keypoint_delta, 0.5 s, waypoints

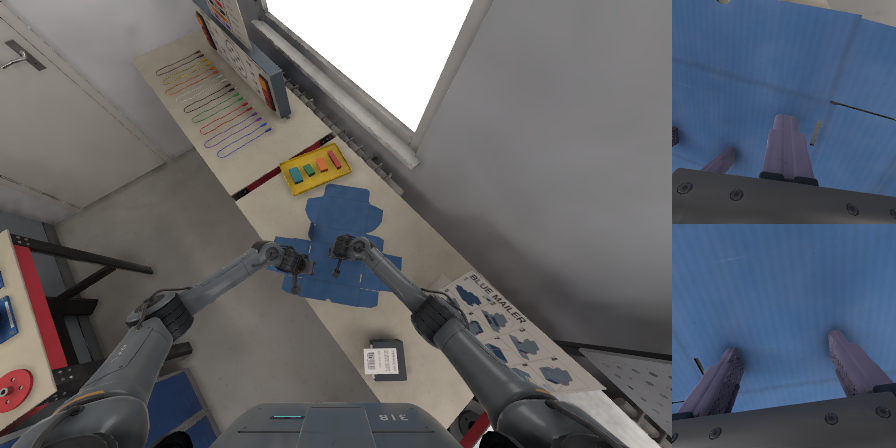R 31 951 220, 1 100 8, -99 0 15, 86. L -104 928 155, 28 96 -1, -95 27 16, 0. Base. Head 0 69. Camera 967, 0 93 36, 100 0 0

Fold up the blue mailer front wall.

R501511493505500497497500498 L508503485 B500500500
